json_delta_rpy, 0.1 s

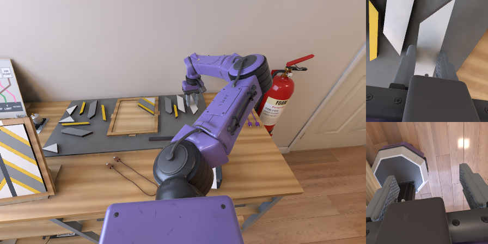R 377 -312 146, 0 0 -100, 0 -100 0, 94. L 151 754 58, 0 0 -100, 98 18 0, 33. Base. Head 86 45. Camera 56 81 593, 5 71 -71, 100 -7 0

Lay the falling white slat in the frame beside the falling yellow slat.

{"left": {"position": {"x": -23.0, "y": -2.1, "z": 2.7}, "rotation": {"roll": 0.0, "pitch": 0.0, "yaw": 3.3}, "grip": 0.33}}
